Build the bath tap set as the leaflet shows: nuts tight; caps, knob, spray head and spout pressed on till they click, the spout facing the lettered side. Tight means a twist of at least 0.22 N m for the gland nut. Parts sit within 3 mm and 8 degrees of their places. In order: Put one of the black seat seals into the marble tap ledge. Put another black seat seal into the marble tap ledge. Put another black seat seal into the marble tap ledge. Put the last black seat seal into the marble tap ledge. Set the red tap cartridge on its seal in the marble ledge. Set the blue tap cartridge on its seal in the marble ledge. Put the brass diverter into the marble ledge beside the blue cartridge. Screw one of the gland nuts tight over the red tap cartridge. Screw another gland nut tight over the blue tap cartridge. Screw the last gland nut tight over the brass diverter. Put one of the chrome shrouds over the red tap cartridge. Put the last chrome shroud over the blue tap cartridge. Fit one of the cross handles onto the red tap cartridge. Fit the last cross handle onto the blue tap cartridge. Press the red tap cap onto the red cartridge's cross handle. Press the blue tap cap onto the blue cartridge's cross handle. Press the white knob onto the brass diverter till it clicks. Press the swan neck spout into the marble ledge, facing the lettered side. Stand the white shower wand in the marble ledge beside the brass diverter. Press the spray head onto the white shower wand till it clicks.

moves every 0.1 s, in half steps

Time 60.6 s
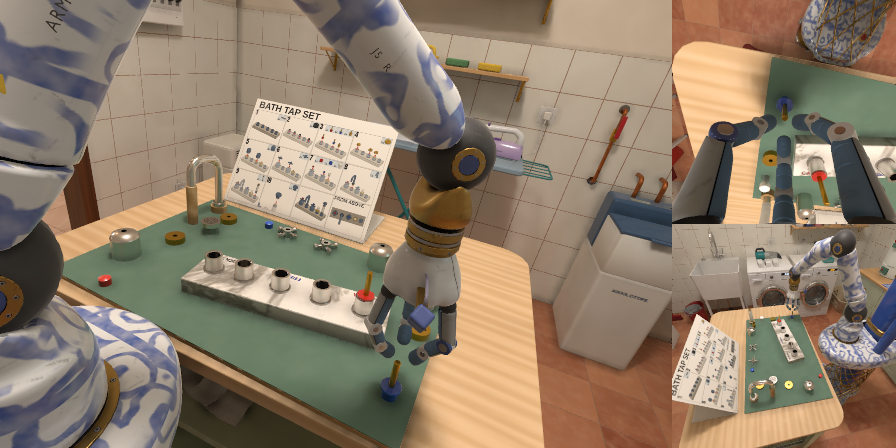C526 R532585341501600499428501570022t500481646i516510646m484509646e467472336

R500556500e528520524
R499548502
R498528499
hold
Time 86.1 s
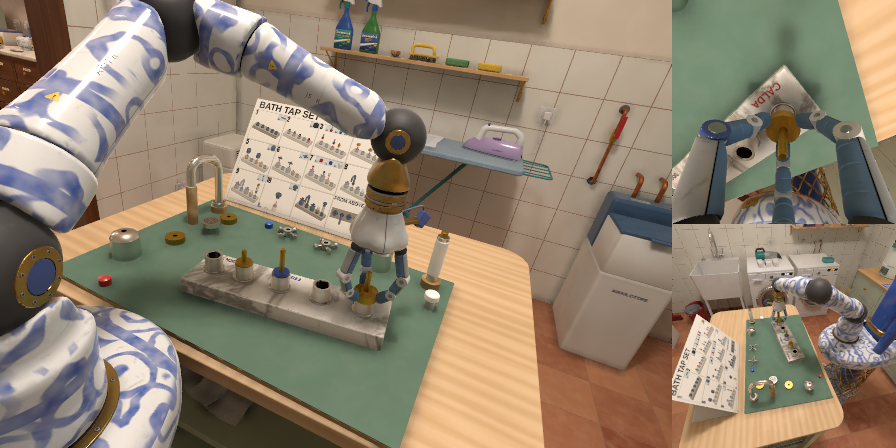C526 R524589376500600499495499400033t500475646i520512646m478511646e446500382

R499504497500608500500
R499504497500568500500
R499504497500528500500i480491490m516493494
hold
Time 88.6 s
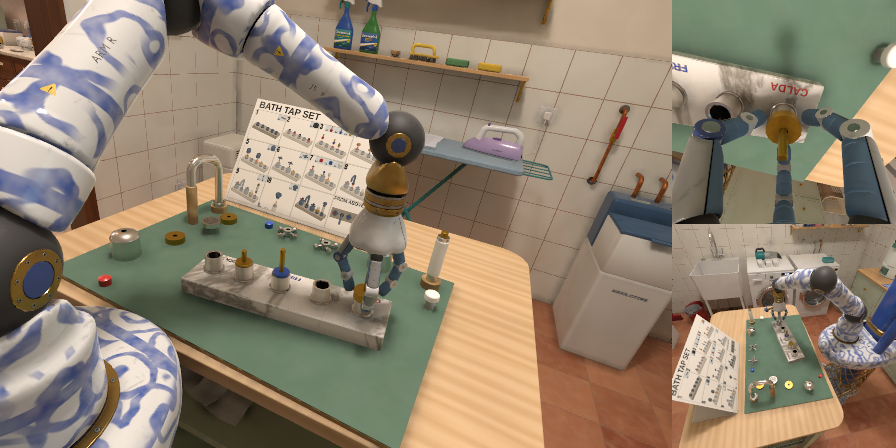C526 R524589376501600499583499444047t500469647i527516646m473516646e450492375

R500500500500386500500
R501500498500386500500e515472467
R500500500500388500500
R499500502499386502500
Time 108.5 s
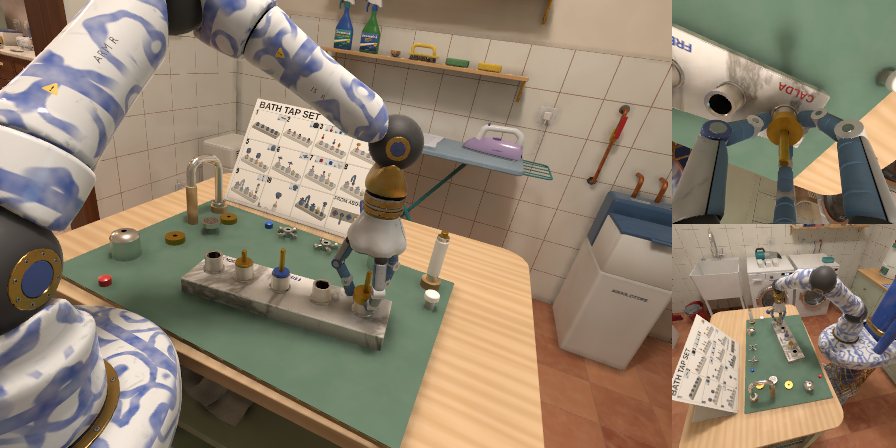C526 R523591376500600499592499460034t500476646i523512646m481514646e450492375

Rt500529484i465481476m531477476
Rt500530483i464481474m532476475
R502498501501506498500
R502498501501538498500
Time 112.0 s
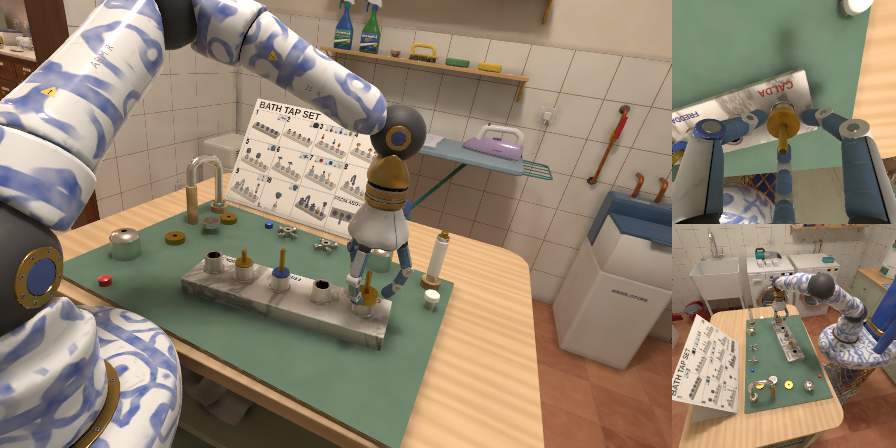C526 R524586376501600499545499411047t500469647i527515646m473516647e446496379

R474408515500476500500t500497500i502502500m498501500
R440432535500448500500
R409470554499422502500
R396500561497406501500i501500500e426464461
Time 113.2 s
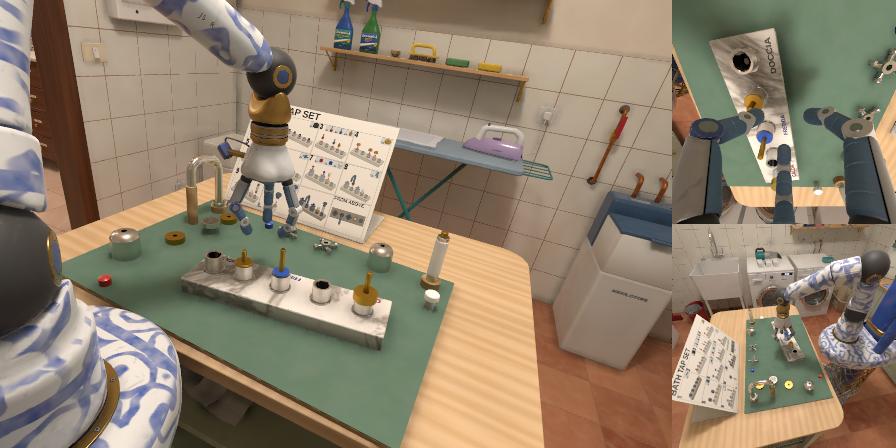C526 R476577403502600499577499564052t500466647i529517646m471517647e420476356

R425510543501398503500e499492485
R422510544501398503500
R422510544499400502500
R420510545499400502500
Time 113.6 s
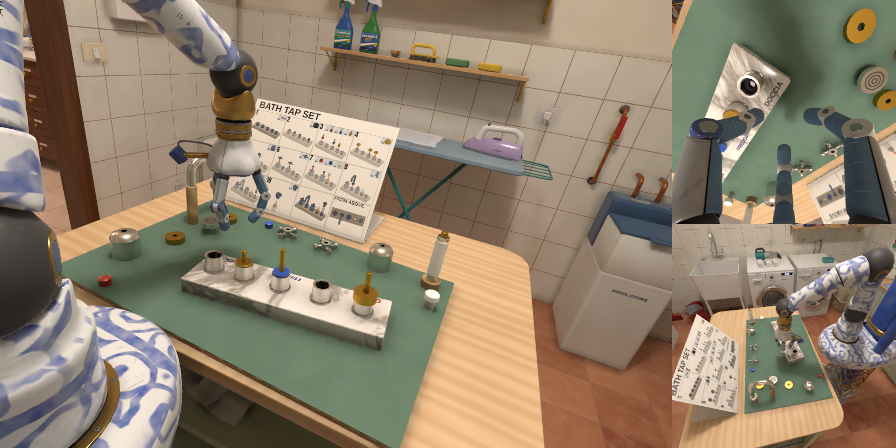C526 R460579412502600499513501599052t500466647i530517646m471517647e420475354

R417510547499400502500
R412512549501400503500e487510513
R405516553501400503500e481516519
R402528554501406503500
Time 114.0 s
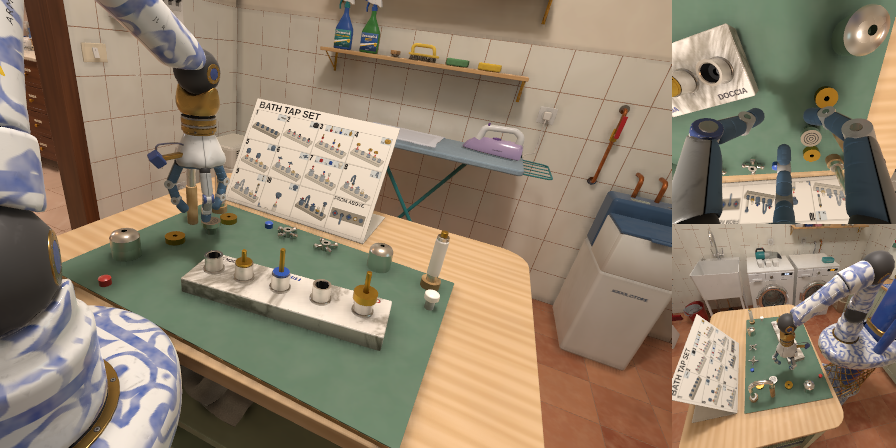C526 R444581420501600499452501588052t500466647i530517646m471517647e417477356

R410538550500416500500
R438548536500438500500
R464550520501462503500
R487532506501484503500
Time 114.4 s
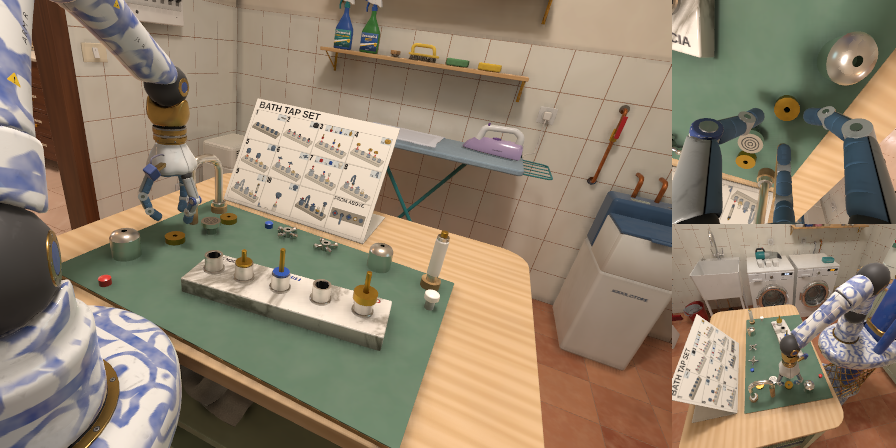C526 R427591430501600499413502548052t500466647i530517646m471517647e414483364

hold
hold
hold
hold
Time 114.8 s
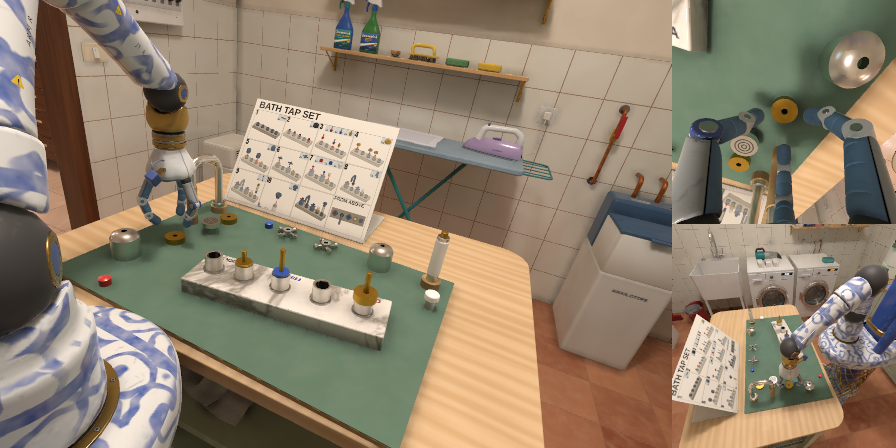C526 R426593430501600499412501547052t500466647i530517646m471517647e414483364

hold
hold
R502500501
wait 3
R499522497
R499546496
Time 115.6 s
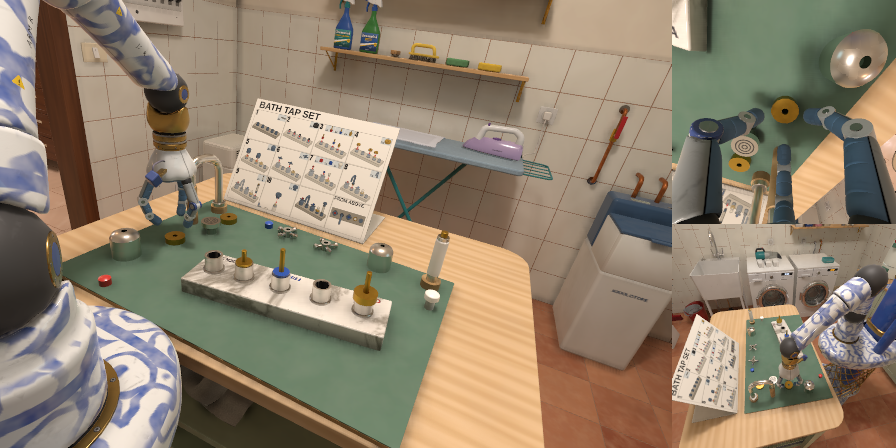C526 R427593430501600500412501547052t500466647i530517646m471517647e414484365

R499556497
R500548500
R500528500
Re493504502
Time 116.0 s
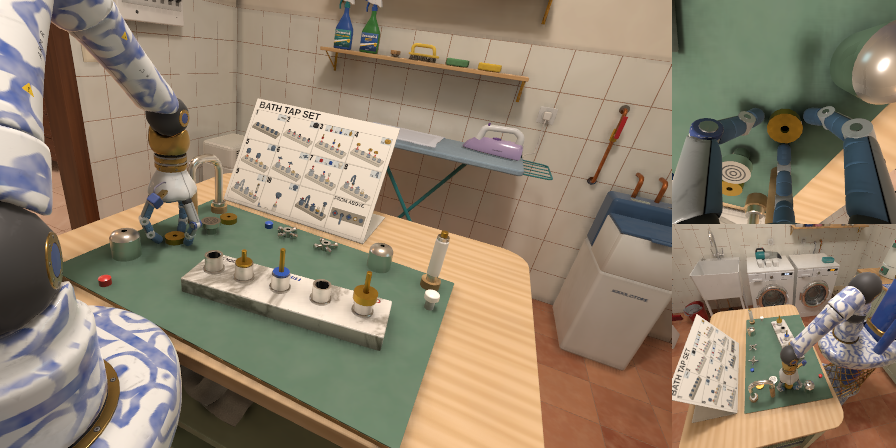C526 R426603429501600499412501547052t500466647i530517646m471517647e414487369

hold
Rt500503500i498499500m502499500
R501502498500500500500t500505500i496498500m504498500
Rt500505500
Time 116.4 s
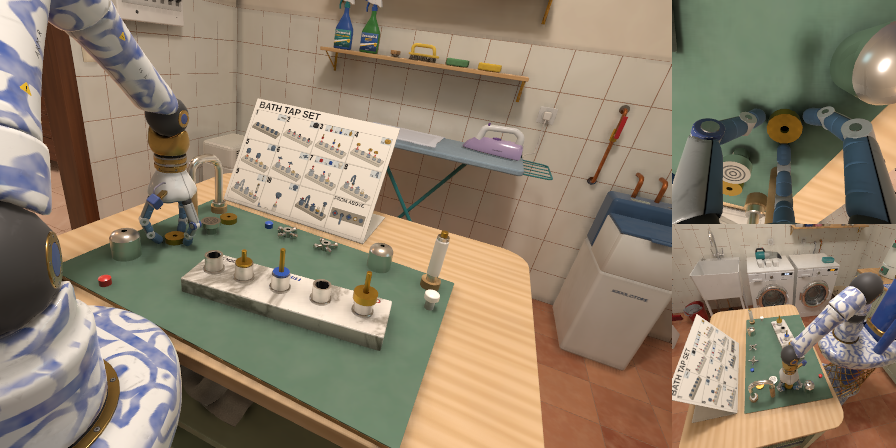C526 R426604429500600500412500547050t500467647i529517646m471517646e413488369

Rt500505500i496498500m504498500
Rt500505500i496498500m505498500
Rt500505500i496498500
Rt500499500i496498500m505497500
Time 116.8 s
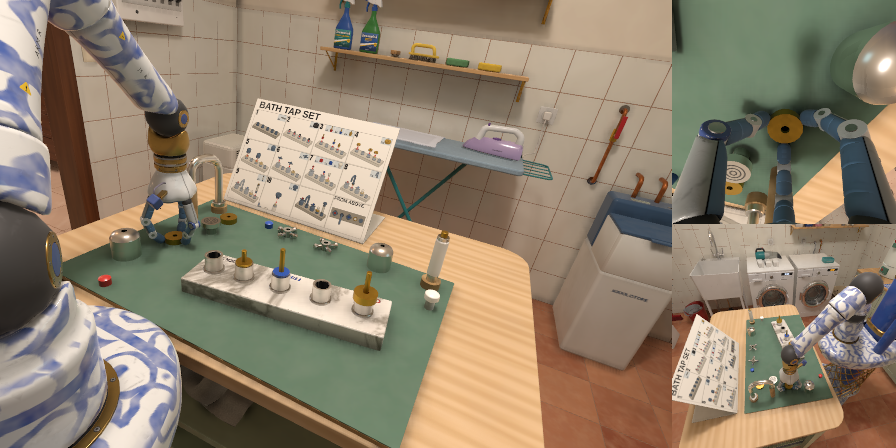C526 R426603429500600500412500547043t500474647i526515647m472516647e413487369

Ri500500499
Rm506497500
Rm506497499
hold
Ri501501501m506496499
Rt500501500
hold
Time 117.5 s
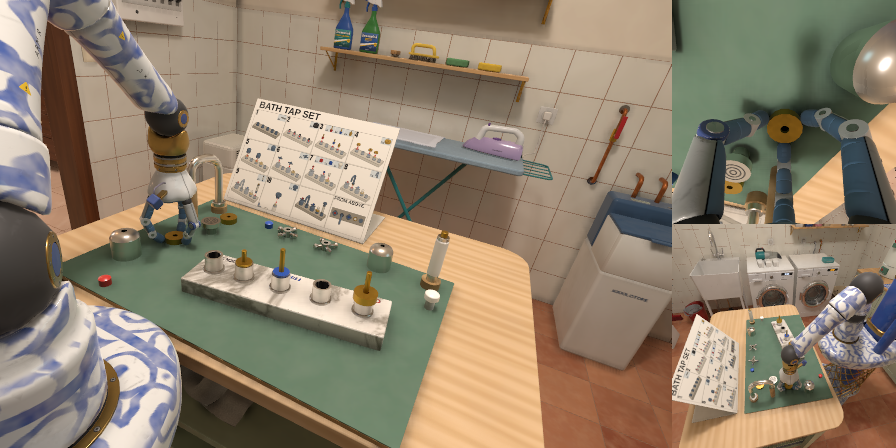C526 R426603430501600501412500547043t500472647i527516647m475515647e413487369

Rm506497499
Rm506497499
hold
Rm505497500
Rt500503499i497497499m503498499
Rt500506498i493495498m508495497
Rt500509497i489493496m512493495
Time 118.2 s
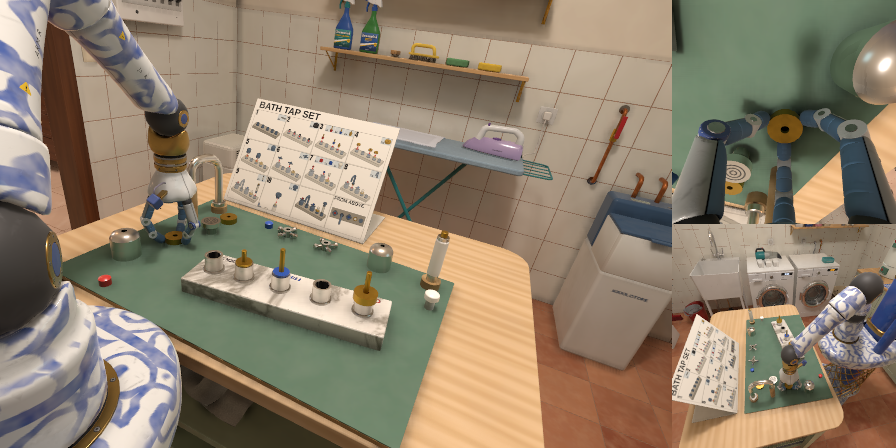C526 R426604430500600500412500547037t500474646i524514646m479512647e413487369

Rt500509497i490494496m512493495
hold
Rm511494495
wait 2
R501480496500498500500t500509496i489493495m513492494
R509456492500494500500t500510496
R532438479500486500500i488493495
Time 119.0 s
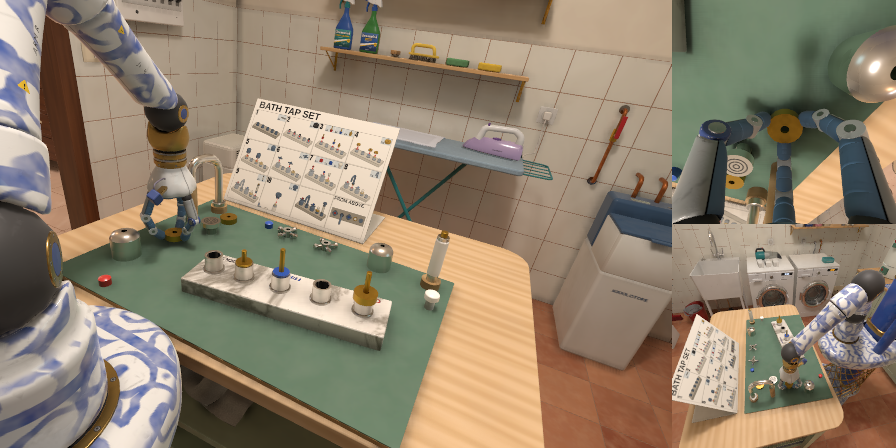C526 R427600429501600500411500545035t500475646i524514646m480512646e414485366

R557434460498476499500
R577436445498466499500
R588442436498458499500
R595448434498454499500e550460443
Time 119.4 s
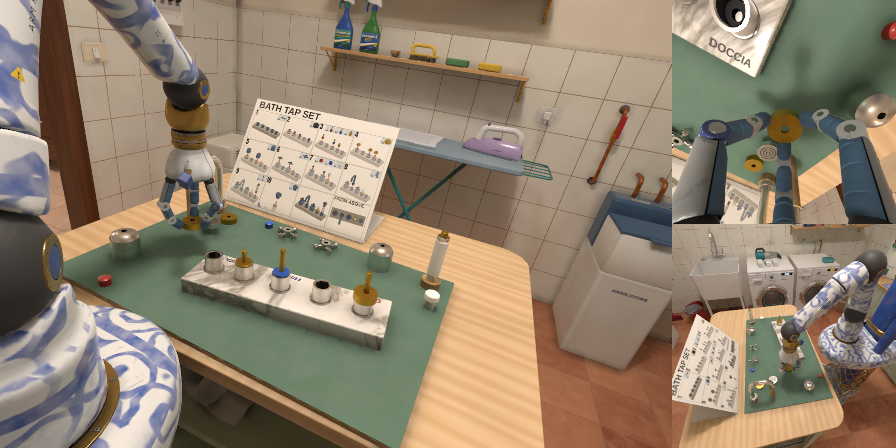C526 R439588421501600500404501528035t500475646i524514646m480512646e424475356

R598452433498450499500e547466442
R596452431498448499500e545470441
R596450431498448499500e542472442
R596450431498450499500e537478445
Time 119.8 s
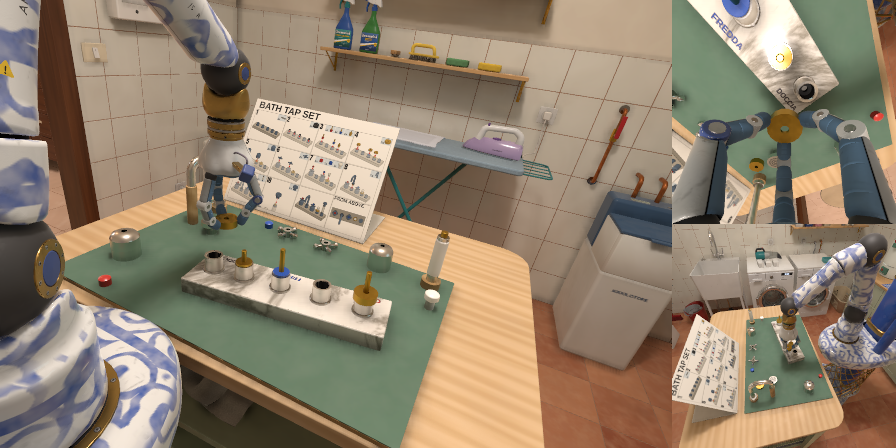C526 R459578407500600500400501493035t500475646i523514646m480512646e434468343

R595452434498454499500
R593458436498460499500
R588464438498468499500
R571480452498478499500
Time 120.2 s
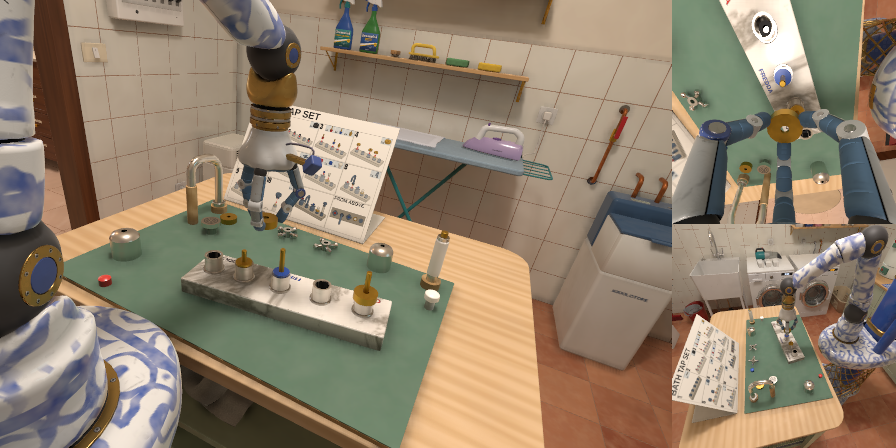C526 R481568392500600500408500460035t500475646i523514646m480512646e440465334

R549498468499486497500
R525504483
hold
R503498499500500500500
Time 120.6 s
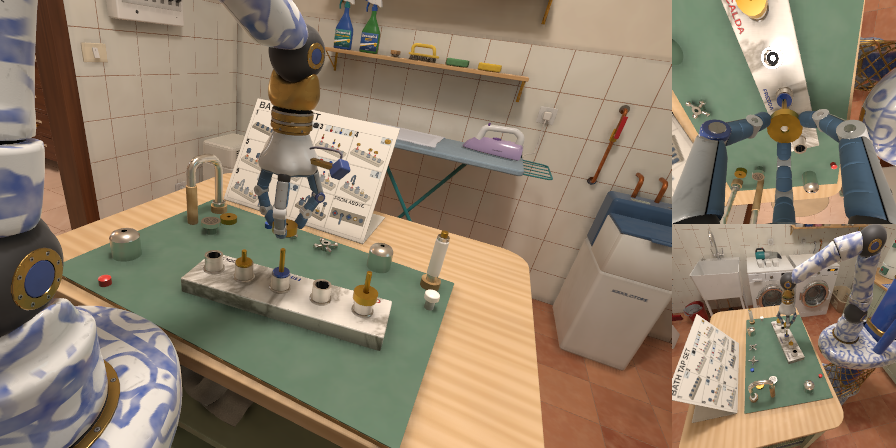C526 R487568387501600500411501455035t500475646i523514646m480512646e441465333

hold
hold
R499516502
R499532502
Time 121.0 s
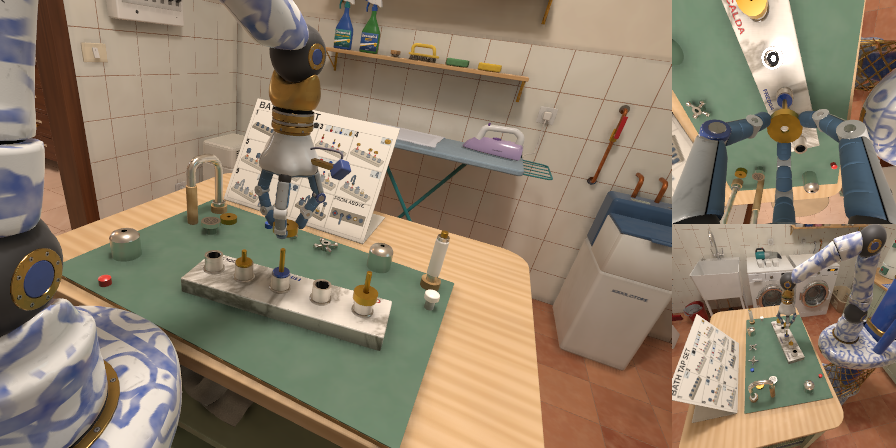C526 R488568387501600500411501455035t500475646i523514646m480512646e441465334

R500538500
R501534498
R499532497
R500530500
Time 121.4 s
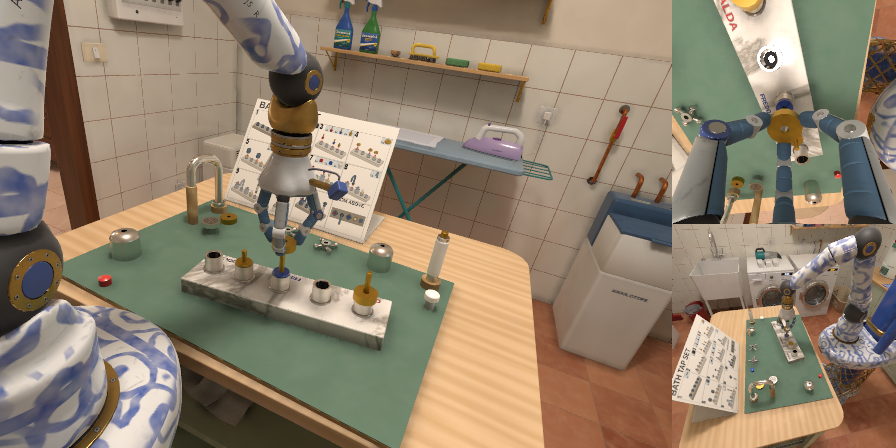C526 R488576387501600499411500455035t500475646i523514646m480512646e442467338

R500530500
R500532500
R500534500
R500534500
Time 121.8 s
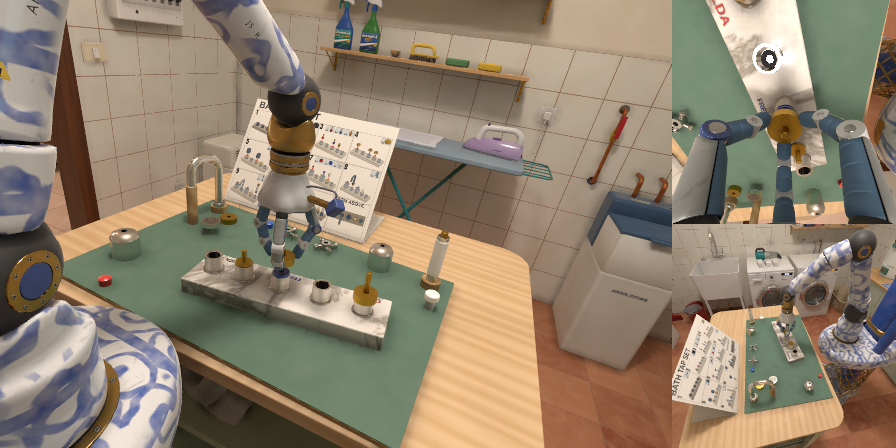C526 R488583388501600499411500454035t500475646i523514646m480512646e443469343

R501530498
R501526498
R500514500
hold
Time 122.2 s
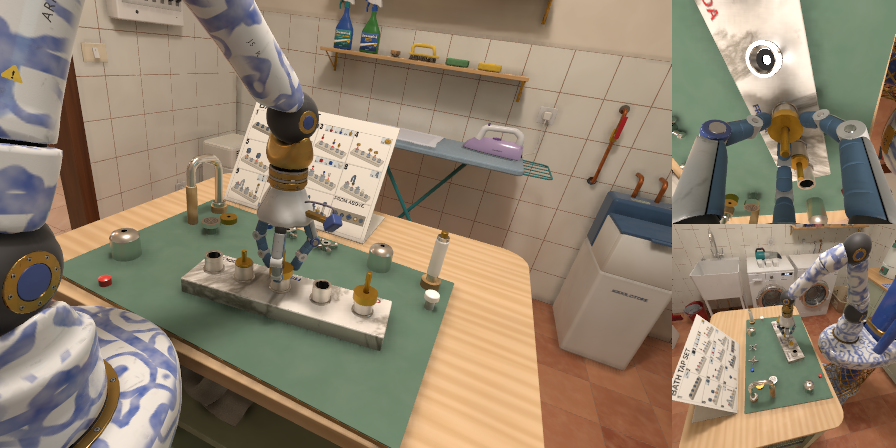C526 R487589387500600500411500454035t500476646i523514646m480512646e445470346

hold
R502502501500544500500t500511496i485490493m514491493e487504513
R503502499500590500500t500513495i482488491m518489491
R503502499500612500500t500514494m518488490
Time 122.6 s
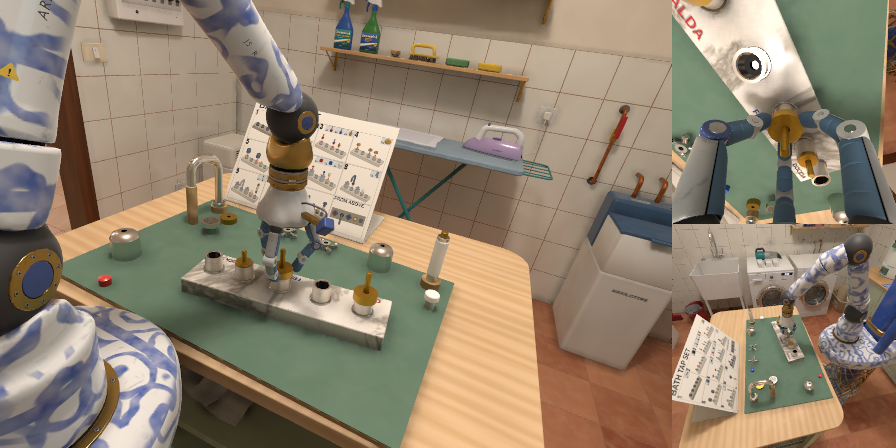C526 R488589387501600500402501483034t500476645i524514646m481512646e443470347

R503502499500616500500i481489490
R503502499500616500500e477510524
R501502498500616500500
R501502498500614500500
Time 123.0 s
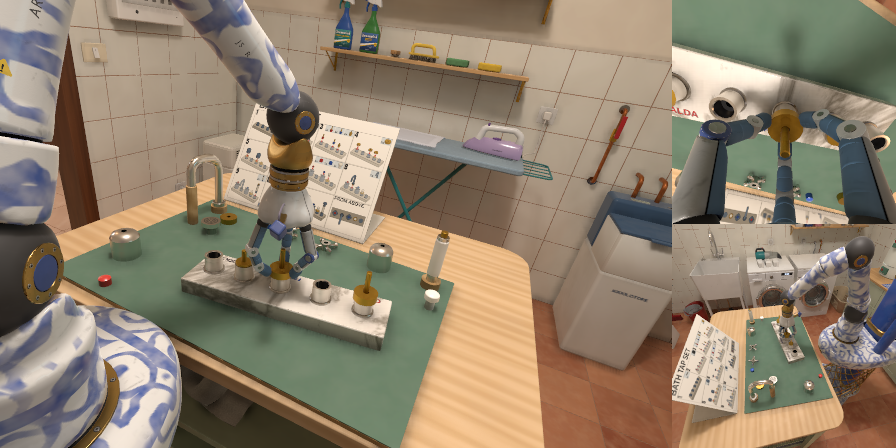C526 R488589387501600500420501560034t500476645i523514645m481512646e438472351

R501502498499614502500e475514525
R501502498499614502500
R499502497500614500500
R499502497500614500500e467518529
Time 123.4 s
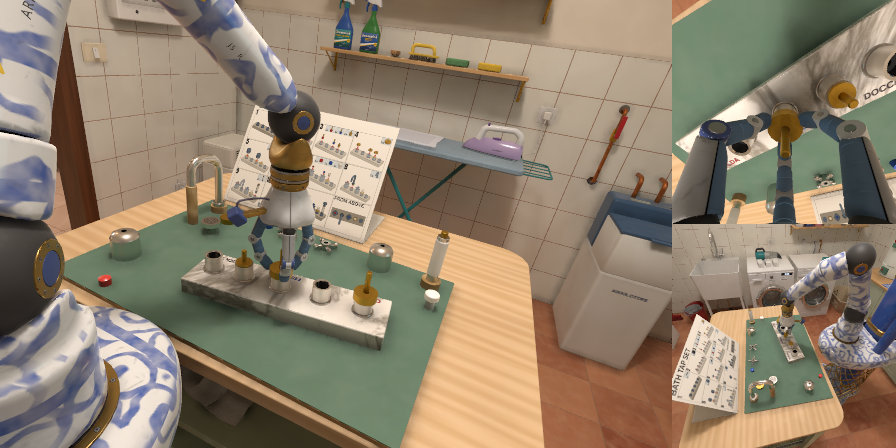C526 R488589387501600499489501599034t500476645i523514645m481512646e433474355

R498502499500616500500
R498502499500614500500e463526534
R498502499502614501500
R497502501503614499500e463530536
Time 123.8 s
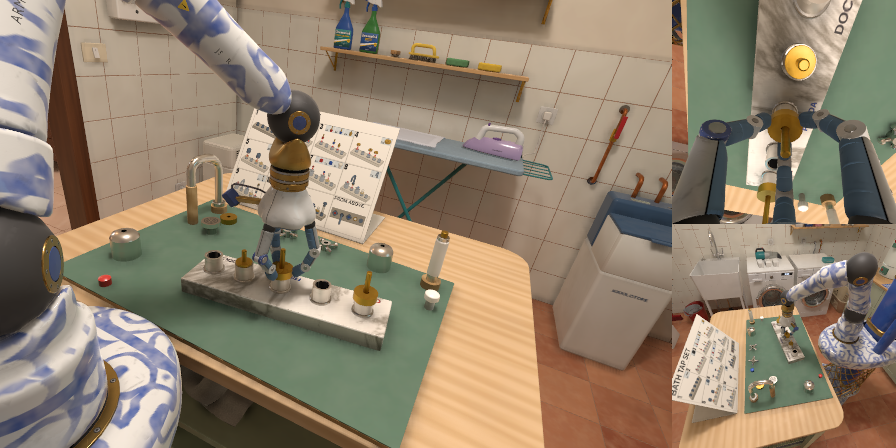C526 R488589386501600499557501582034t500476645i523514645m481512646e426479362

R497502501501614498500
R497502501500614500500
R497502501502614501500e467542536
R499502504503616499500
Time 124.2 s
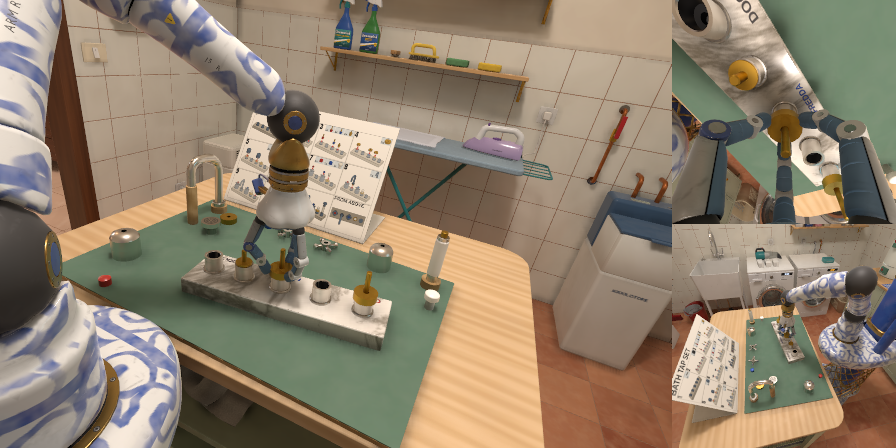C526 R488589386500600499600500505034t500476645i523514645m480512646e418486369

R499502504501616498500
R499502504500614500500e472546533
R501502504500614500500
R501502504501614498500e475550530
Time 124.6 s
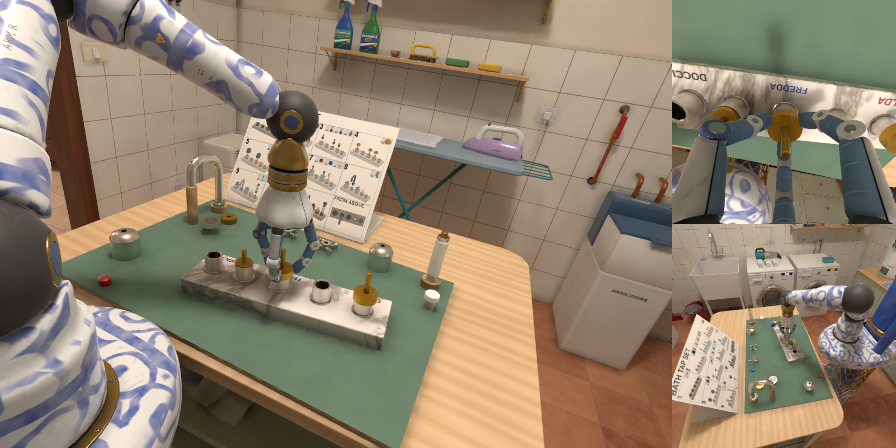C526 R487589386500600499578499438034t500476645i523514645m480512646e412496376

R501502504501614498500
R501502504501614498500
R503502505501606498500e486546525
R503502503501568498500
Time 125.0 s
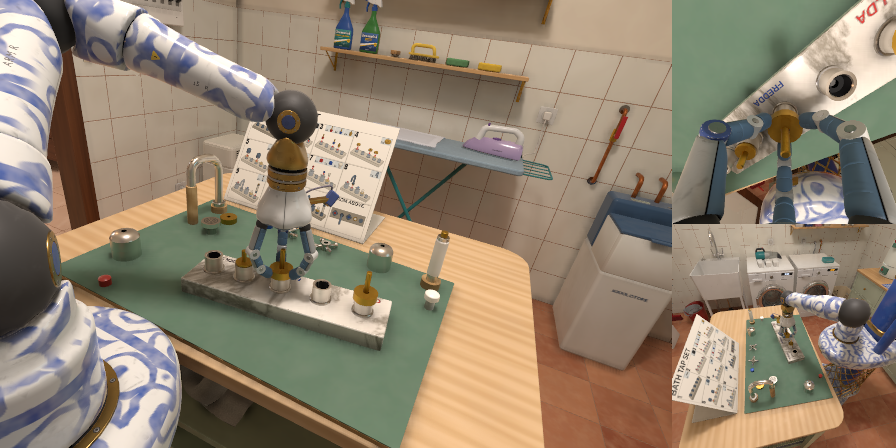C526 R487589386501600499500499400034t500476645i522514645m480512646e409505381

R503502503500528500500
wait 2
R501502503t500510497i487490494m514490494
Rt500503499i495497498m505497498
Rt500499500i501500500m499500500
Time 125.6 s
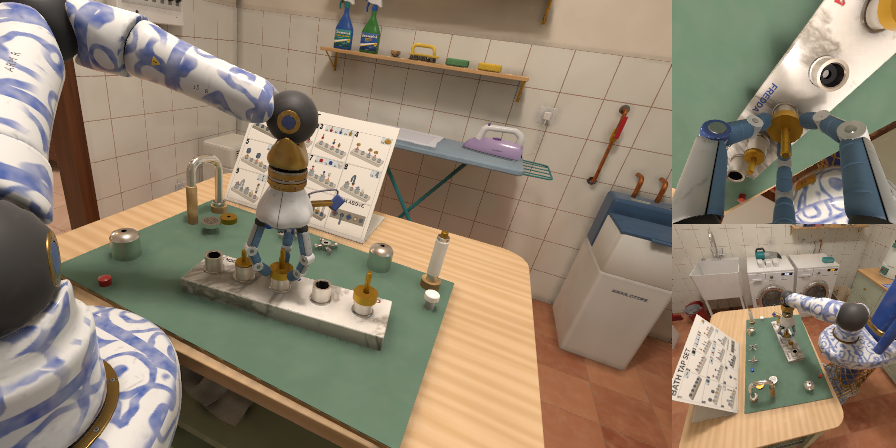C526 R487589387500600499488499401035t500476645i523515645m479513646e408506382

Rt500499500i501501500m499501500
Rt500498500i501500500m499500500
Rt500497500i502501500m499500500
Rm499500500
hold
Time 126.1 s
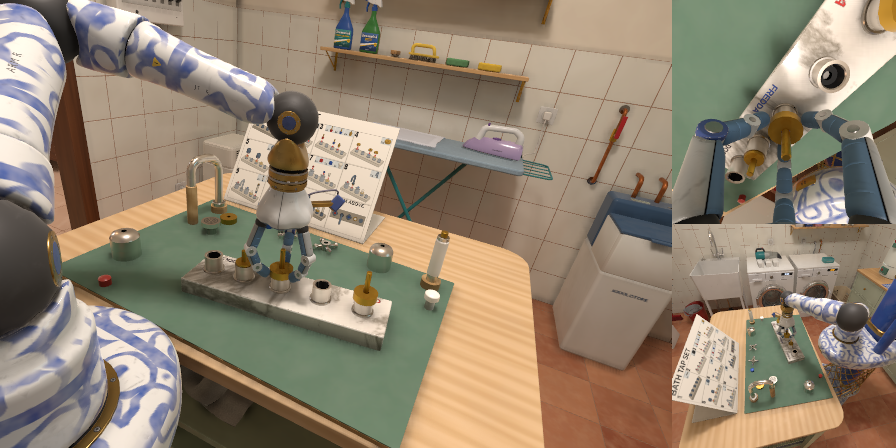C526 R487589387501600499488499401041t500473645i525517646m476514647e408506382

R500500500500492500500i500499500m500500499
R500500500500454500500i498499500
R500500500500414500500e509468484
R500500500500392500500
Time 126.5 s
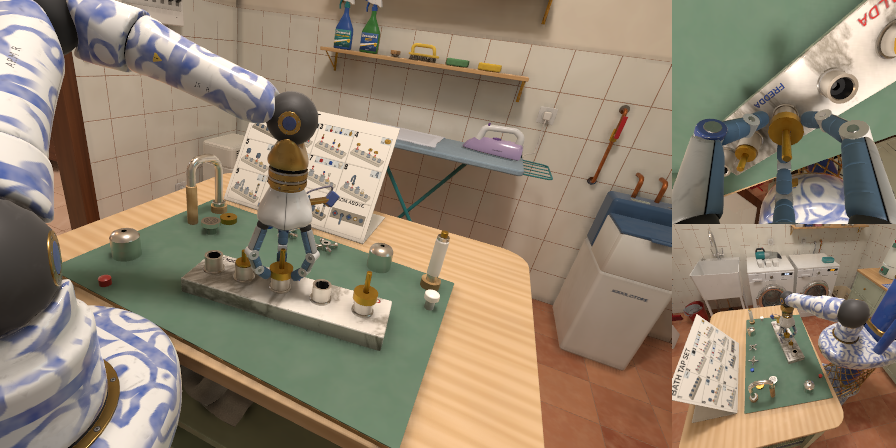C526 R487589387501600499510499400041t500472645i525516646m476514646e409503380

R503500499500388500500m501500500
R501500498500386500500e519458475
R500500500500388500500m502500500
R499500502500386500500
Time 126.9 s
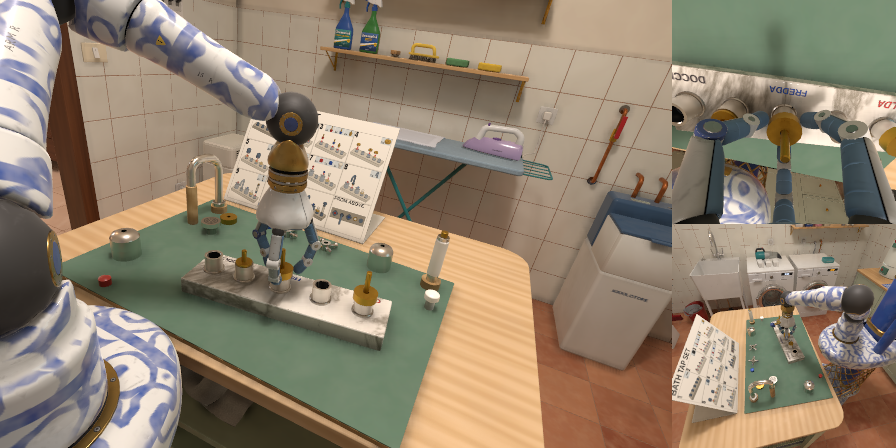C526 R488589387501600499579499438041t500472645i524516646m475514646e413494375

R502498501500386500500m502500500e527458469
R500498500500386500500
R500500500500388500500m503500500
R500500500500388500500e531464468
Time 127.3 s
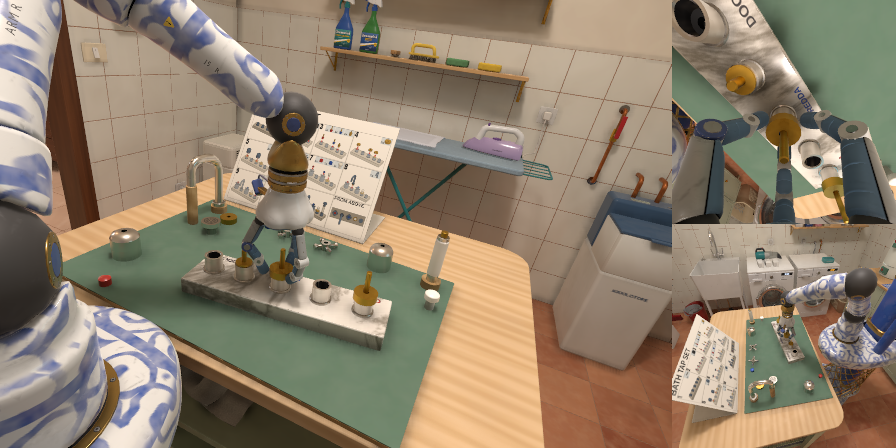C526 R487589387501600499599499515041t500472645i524516646m475515647e420485368

R500500500500386500500m503499499
R500500500498388499500t500501500
R501500498498388499500
R500500500500388500500e533476471
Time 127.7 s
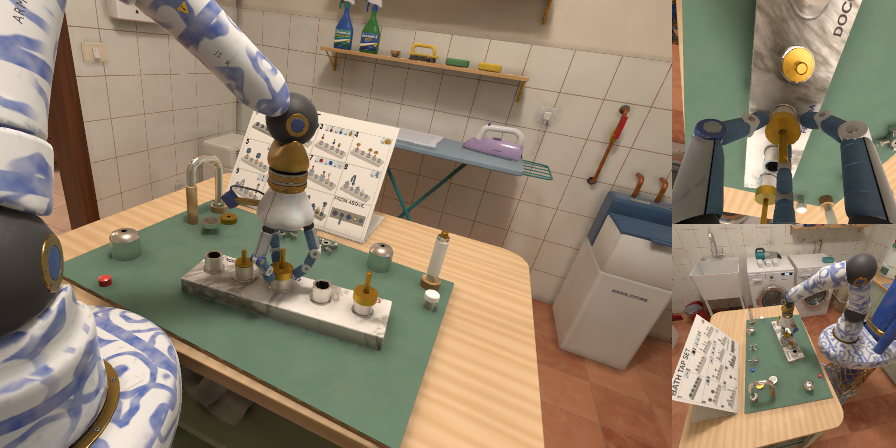C526 R488590387501600499548500588040t500472646i524516646m477514646e427478361

R500500500499388502500
R498500499499386502500
R500500500500388500500
R500500500500388500500t500502499e525488476
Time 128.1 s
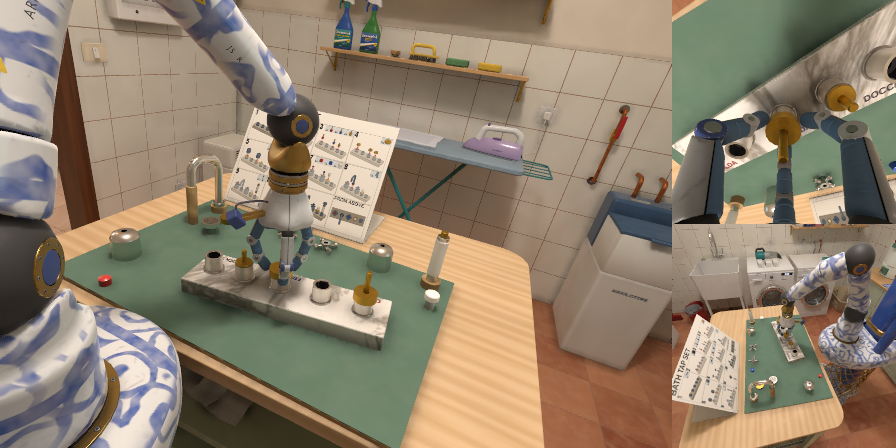C526 R488590387500600500469501595040t500472646i524516646m477514646e435474355

R500500500500388500500m501500500
R500500500500388500500
R500500500500386500500m499500500
R500500500500386500500e518492483
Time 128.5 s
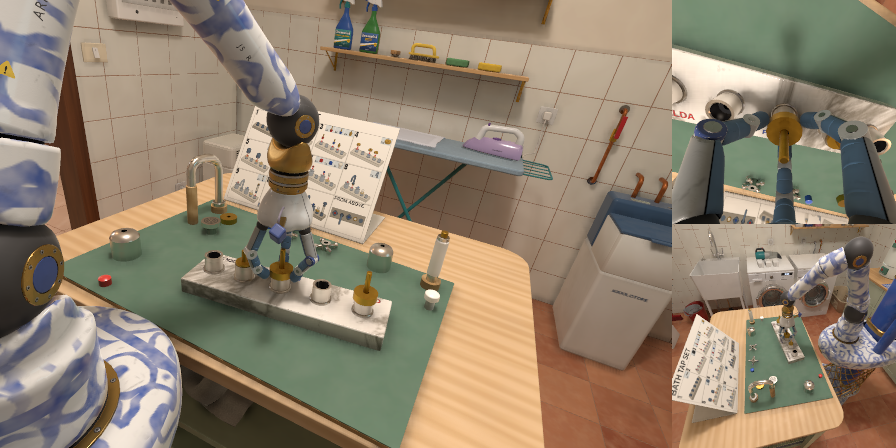C526 R488590387501600500409501542040t500473645i524516646m477514646e440472350

R498500499500388500500
R498500499500388500500
R501500498500394500500t500497502i500498501m501499501
R500500500500432500500i499497501m503498501
